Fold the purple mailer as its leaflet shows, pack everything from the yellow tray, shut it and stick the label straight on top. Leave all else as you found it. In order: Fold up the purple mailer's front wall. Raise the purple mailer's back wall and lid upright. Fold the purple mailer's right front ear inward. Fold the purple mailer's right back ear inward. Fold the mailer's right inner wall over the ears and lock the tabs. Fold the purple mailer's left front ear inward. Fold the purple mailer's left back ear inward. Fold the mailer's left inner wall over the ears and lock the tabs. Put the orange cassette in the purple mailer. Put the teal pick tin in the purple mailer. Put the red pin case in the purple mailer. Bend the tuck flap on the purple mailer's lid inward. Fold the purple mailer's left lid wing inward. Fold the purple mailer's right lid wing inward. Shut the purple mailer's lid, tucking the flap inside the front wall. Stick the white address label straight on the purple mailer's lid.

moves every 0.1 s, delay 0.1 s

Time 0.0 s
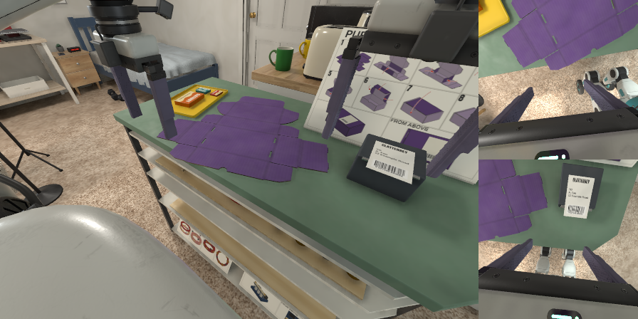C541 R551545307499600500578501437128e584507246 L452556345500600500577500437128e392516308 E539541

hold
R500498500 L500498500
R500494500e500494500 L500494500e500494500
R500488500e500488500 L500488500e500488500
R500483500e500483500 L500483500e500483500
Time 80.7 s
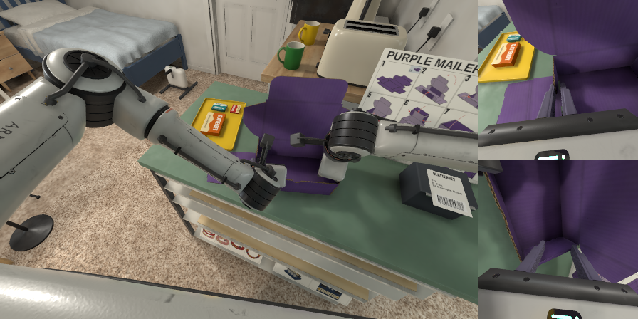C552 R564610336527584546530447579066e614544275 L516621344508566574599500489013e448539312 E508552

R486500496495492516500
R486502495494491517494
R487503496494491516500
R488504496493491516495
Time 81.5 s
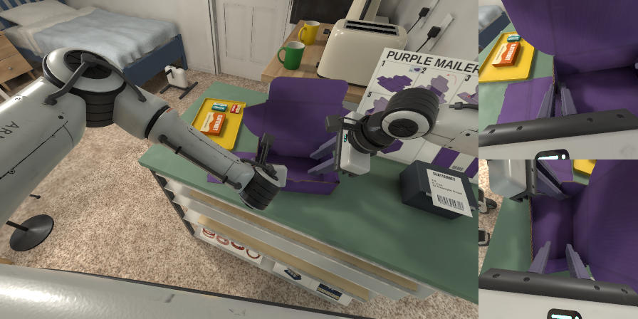C552 R553611332478593530526476594039e624544262 L516621344508567574599500489013e448539312 E508552

R494521501488490510500
R496523500489490509500
R497522500493493507500
R498519501496497504500
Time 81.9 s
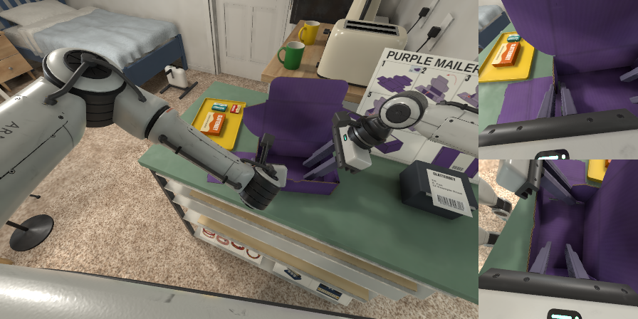C552 R551619331460591509514496599035e621549265 L516621344508567574599500489013e448539312 E508552

R499517502
R500516502
R500517502
hold
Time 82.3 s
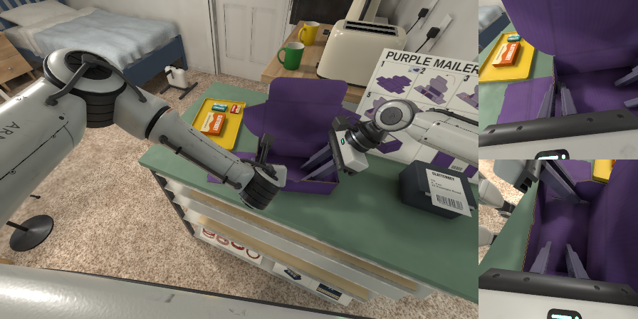C552 R550623331456589505511500599035e620552266 L516621344508566574599500489013e448539313 E508552

hold
R501518500 L494513500
R502519498 L494506500495499502540
L495504500496499502540
L496505500497499502540e501497500
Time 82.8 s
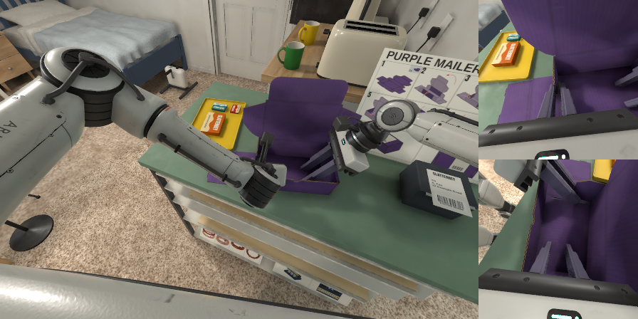C552 R550623331455589505511500599035e621552265 L515621343508568573599500489013e447538312 E508552

L498504501498499501540e502496500
L500504501498500501540
L500504501498500501540
hold
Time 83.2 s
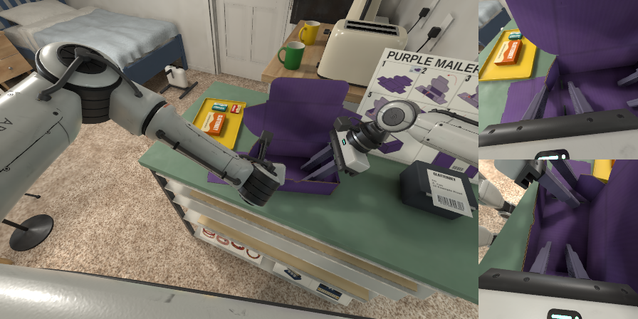C552 R551623331455589505511500599035e621552265 L514621343506569572600501490057e447537312 E508552

hold
L500502501
L499491497
L497476494
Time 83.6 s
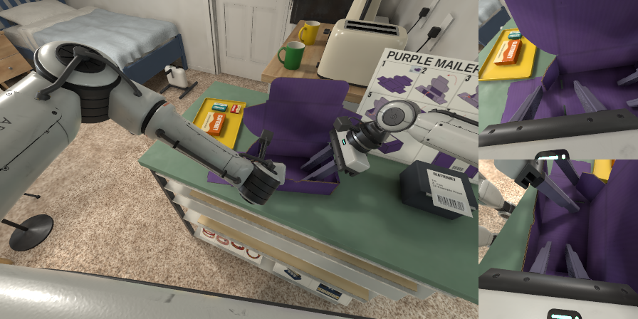C552 R551623330455589505511500599035e621552265 L514621343506570572600501490079e447537312 E508552

L495466492500502501500e489476500
Re498502501 L494463491499505501506e483471498
L495471494498510503500e478472498
L495481497498515504510e475477496
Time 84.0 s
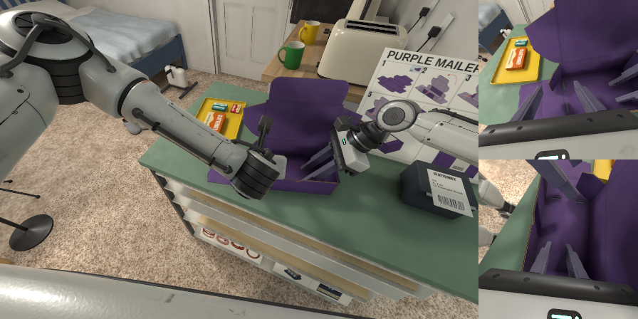C552 R551623330455589505511500599035e621552265 L512607339508570571599502487079e442527312 E508552

L497490499497517504500e474482495
L498495499497518504504
L498498500497518504500
L498500501497517504505
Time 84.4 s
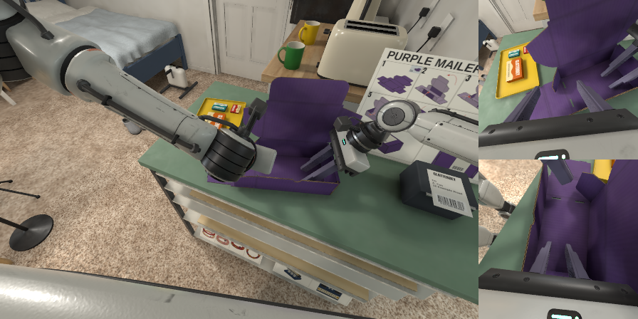C552 R551623330455589505511500599035e621552265 L510601337521573565592507463093e430519310 E508552

L498501501497517504500
L498501501497518504504e480488492
L497501500497518504500
L497500500497517504504
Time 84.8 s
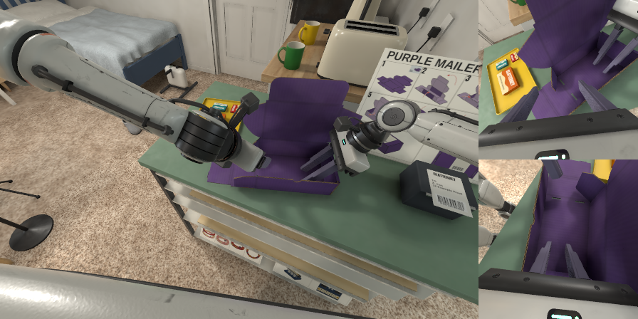C552 R551623330455589505511500599035e621552265 L509601337532577555579510439102e420515307 E508552

L497501500497517504500
L497501501497517504504
L497500501498518504500e490490492
L496500501498518504505e489497494
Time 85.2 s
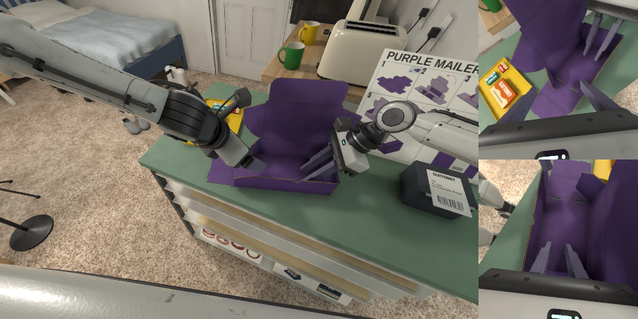C552 R551623330455589505511500599035e621552265 L507600336540581542559512420110e414510303 E508552

L496501500497517505500e488502496
L496501500497517505504e490506498
L497500500498518504500
L496500501498518504504
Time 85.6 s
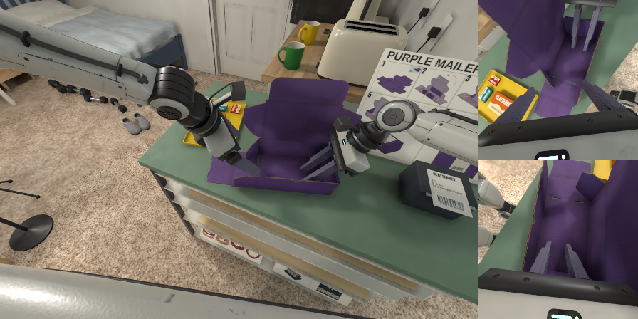C552 R551623330455589505511500599035e621552265 L505600335544585528535512407119e409510302 E508552

L496502500497518504500
L496504500497518504504
L496510500498517504500
L496517501498516504500
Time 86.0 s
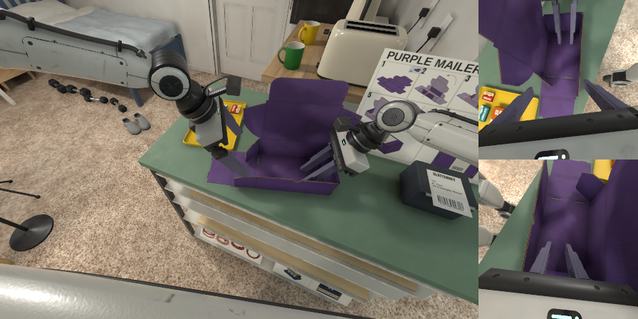C552 R551623330455589505511500599035e621552265 L503600335545589513509510401127e407514302 E508552

L498525502498511503500e507514507
L500532503499505501500e509514507
L501535503
L501532504500500500460
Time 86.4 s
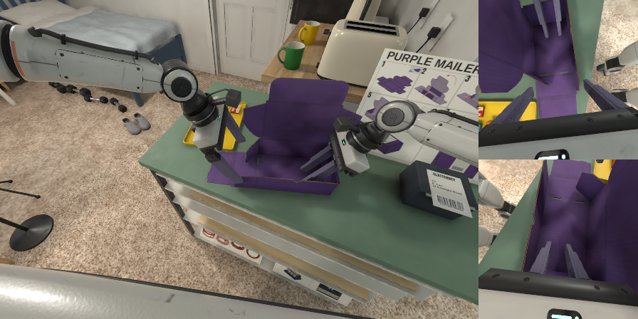C552 R551623330455589505511500599035e621552265 L502609335543590503492507401127e410521305 E508552

L502520506502499500460
L503508508503498500460
L504502509504498500460
L505501510504498501472
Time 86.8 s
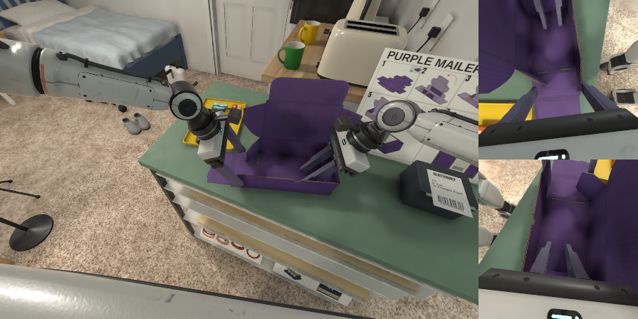C552 R551623330455589505511500599035e621552265 L503618336543590505493510401096e412525306 E508552

L505501511504498501500
L505502511504498500500
L504502510503498500500
L504502509503499500500
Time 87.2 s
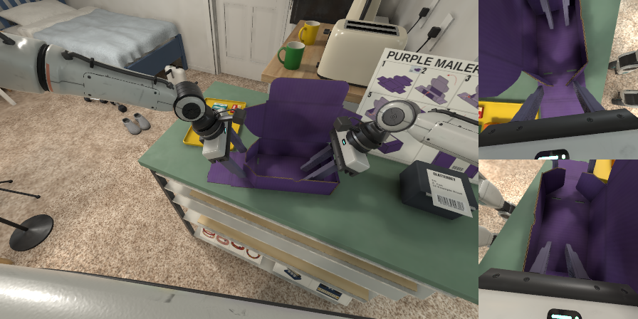C552 R551623331455589505511500599035e621552265 L505618340542590512495516401068e414523307 E508552

L503501506502499500500
hold
hold
hold
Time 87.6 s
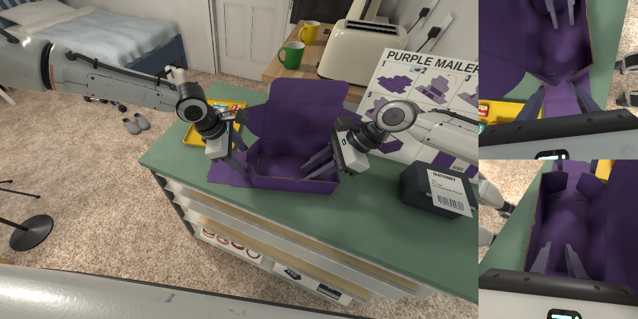C552 R551623330455589505511500599035e621552265 L506618342542590516497519402068e416523307 E508552

L509502501500500503506e516494504
L517502500501500506500e527489506
L521501499501500507500e533492507
L521501499501500507500e532493505
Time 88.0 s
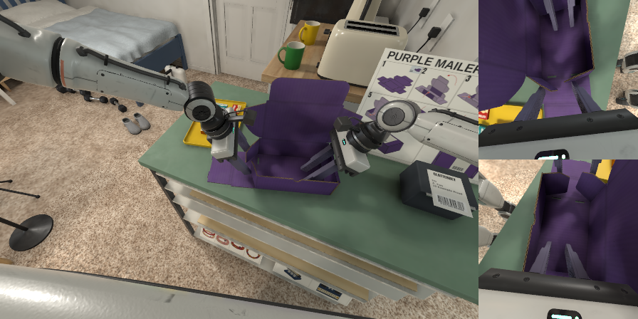C552 R551623330455589505511500599035e621552265 L509618341538591516496519402068e422520309 E508552

L522500499501500507500e534494504
L523501499500500507500e534497503
L525500498500501506500e533499502
L522501498501501505500e527499500
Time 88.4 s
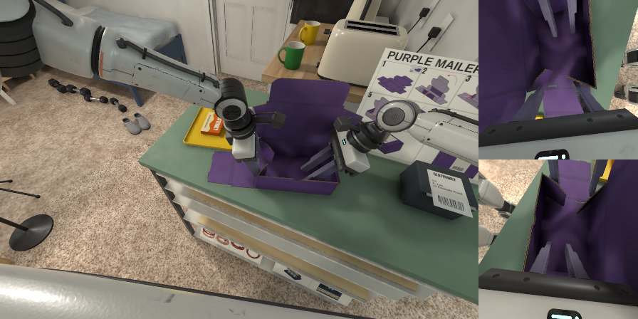C552 R551623330455589505511500599035e621552265 L517618340527595518494520402074e436518311 E508552

L513501500e515500500
Le504500500
hold
L498502502
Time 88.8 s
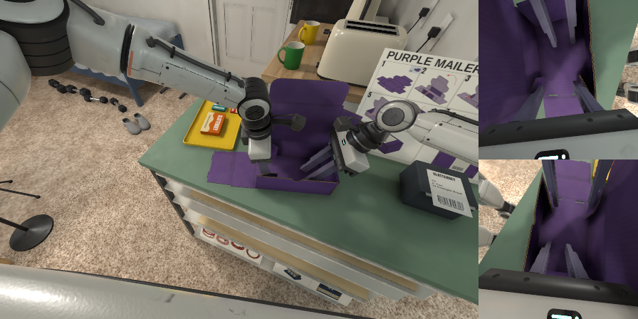C552 R551623330455589505511500599035e621552265 L523617339523596518492521402074e443518311 E508552

L487501503
L474501505
L466500506499501501500
L461500506498501502497e470495496
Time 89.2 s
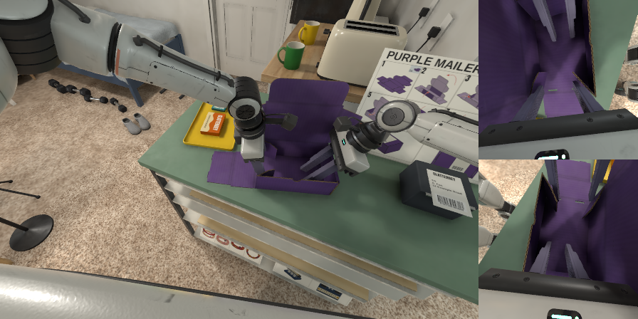C552 R550623331455589505511500599035e621552265 L517617340523596519492521403074e438517310 E508552

L454501506495501506500e472495495
L449502506493502510494e477499496
L448503506492503512500e483501497
L449503506491504513500
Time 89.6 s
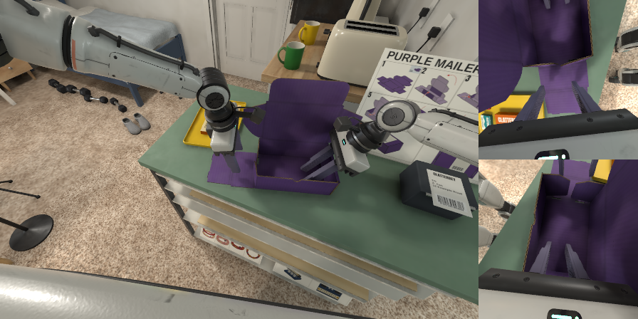C552 R551623330455589505511500599035e621552265 L497617342515598513489514402068e426516309 E508552

L456503505492503511500e487509499
L466504504494502508500e488510499
L474509503497501505500e490509499
L481513504499500503497
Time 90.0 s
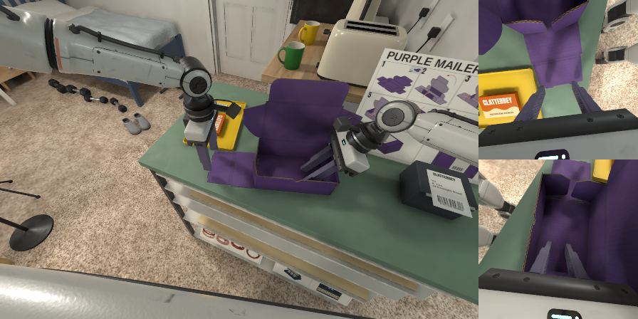C552 R551623330455589505511500599035e621552265 L478618344501600501483502401068e419519308 E508552

L490511503499500502497
L497505502500500501497
L500501501500500500500
L501501502
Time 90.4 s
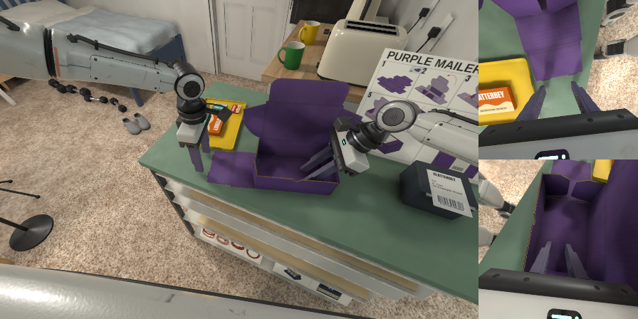C552 R551623330455589505511500599035e621552265 L473621344498600500483500402065e417521308 E508552

hold
hold
hold
R502520498 L500505500
L499509499
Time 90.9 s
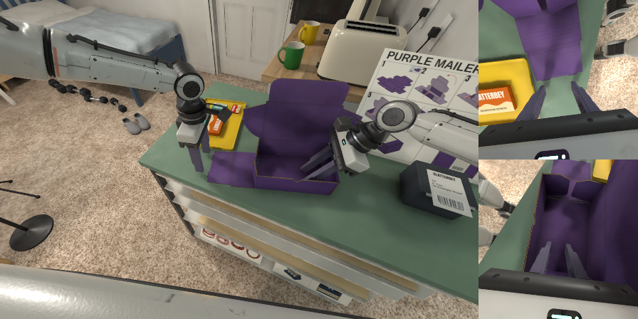C552 R551623331455589505511500599035e621552265 L473621344498600501483500402065e417521308 E508552

L498512499
L500511499500499500500
L504507499
L508505500
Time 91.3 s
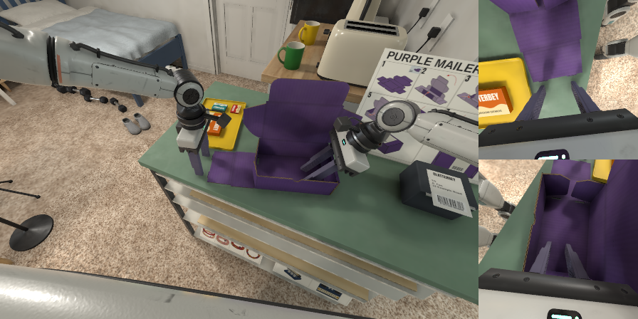C552 R551623331455589505511500599035e621552265 L472624343498600501483501401065e417522308 E508552

L512505499
L512504500
L511503500501500498500
L508502500503500498500
